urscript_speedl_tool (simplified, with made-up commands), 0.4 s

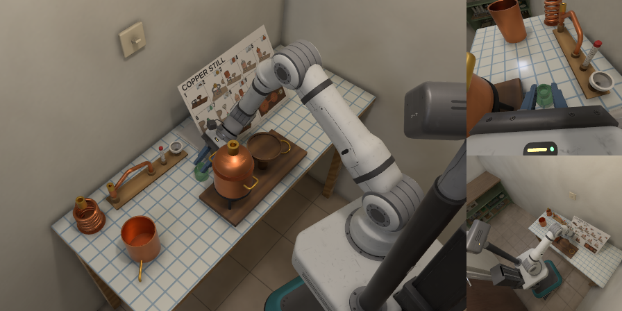R -107 1199 854, -62 64 -46, -59 1 80, 29. Base. Camera 1258, 0 80 60, 100 0 0

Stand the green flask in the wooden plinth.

speedl(in_tool([0.009, 0.001, -0.016, 0.00, 0.00, 0.00]), a=5)
rq_move(206)
set_base([0.000, 0.000, 0.000])
